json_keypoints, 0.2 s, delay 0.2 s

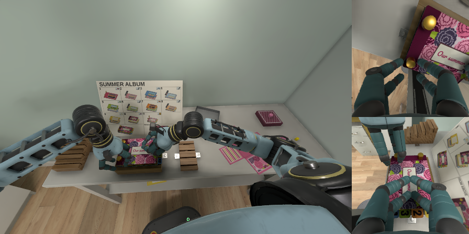R 398 -6 100, 25 73 -64, 95 -32 0, 0, tips 18 -6 130, 19 7 130, -19 8 130, -19 -5 130. L 379 111 91, -10 -1 -100, 6 -100 0, 27, tips 19 22 131, 19 -21 131, -19 -21 131, -19 21 131. Base. Head -20 49. Camera 126 -27 565, 62 -23 -75, -34 -94 0
{"right": {"points": [368.0, -93.2, 176.2, 388.5, -2.6, 99.6, 407.4, -9.0, 99.6], "thumb": [18.2, -6.3, 129.9], "index": [18.6, 7.0, 130.4], "middle": [-18.6, 8.3, 129.8], "ring": [-18.6, -4.8, 129.8]}, "left": {"points": [390.7, 111.9, 210.2, 380.7, 87.8, 90.7, 377.7, 134.5, 90.7], "thumb": [18.6, 21.5, 131.0], "index": [18.6, -21.5, 131.2], "middle": [-18.6, -21.2, 131.3], "ring": [-18.6, 21.1, 130.9]}, "base": [0.0, 0.0, 0.000], "head": [-0.350, 0.850]}

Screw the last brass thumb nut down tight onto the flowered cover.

{"right": {"points": [368.2, -93.0, 175.1, 388.7, -2.4, 98.4, 407.6, -8.9, 98.5], "thumb": [18.1, -5.0, 129.5], "index": [18.6, 3.3, 128.9], "middle": [-18.6, 5.7, 129.0], "ring": [-18.6, -2.0, 129.1]}, "left": {"points": [392.8, 107.8, 209.9, 408.7, 87.0, 90.5, 366.8, 108.5, 90.5], "thumb": [18.6, 22.1, 131.1], "index": [18.6, -21.6, 131.2], "middle": [-18.6, -20.9, 131.4], "ring": [-18.6, 20.8, 130.8]}, "base": [0.1, 0.0, 0.000]}
